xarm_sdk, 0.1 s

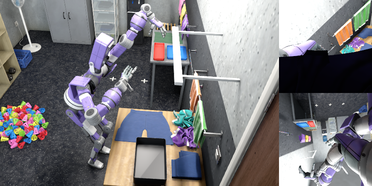R 378 52 1296, 34 81 47, -57 58 -59, 96, tips 15 -12 123, 21 106 124, 4 106 125, -13 107 122. L 475 336 1457, 0 0 -100, -100 0 0, 96, tips 15 12 123, 21 -106 124, 4 -106 125, -13 -107 122. Base. Camera 888 -1407 2391, -22 72 -66, 95 31 2
right.set_servo_cartesian([378.4, 52.1, 1295.6, -51.2, 40.9, 5.2])
right.set_gripper_position(850)
right.move_thumb(15.0, -12.1, 123.0)
right.move_index(21.1, 105.7, 124.2)
right.move_middle(4.0, 106.4, 125.3)
right.move_ring(-12.5, 106.8, 121.6)
left.set_servo_cartesian([474.8, 335.5, 1456.5, 179.9, -0.1, -90.0])
left.set_gripper_position(850)
left.move_thumb(15.0, 12.0, 123.1)
left.move_index(21.1, -105.6, 124.2)
left.move_middle(4.0, -106.2, 125.3)
left.move_ring(-12.6, -106.9, 121.5)
base.move(0.0, 0.0, 0.0)

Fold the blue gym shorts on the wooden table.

right.set_servo_cartesian([447.7, 17.2, 1256.6, -16.3, 74.5, 21.8])
right.move_thumb(14.9, -12.0, 123.1)
right.move_index(21.1, 105.6, 124.2)
right.move_middle(3.9, 106.3, 125.3)
right.move_ring(-12.6, 106.7, 121.6)
left.set_servo_cartesian([474.9, 335.4, 1456.3, 179.9, 0.0, -90.1])
base.move(-0.1, 0.1, 0.0)
